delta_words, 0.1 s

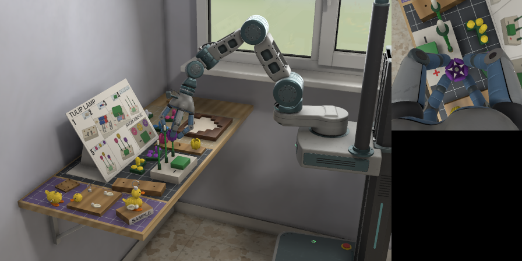R -108 831 1753, -34 86 -38, -11 36 93, 37, tips 0 -28 157, 28 0 157, 0 28 158, -28 0 157. Base. Camera 967, -1 42 91, 100 2 0

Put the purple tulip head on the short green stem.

R right 0 tipaway 0 open 6t500496500i504500500m500504500r496500500 B500500500
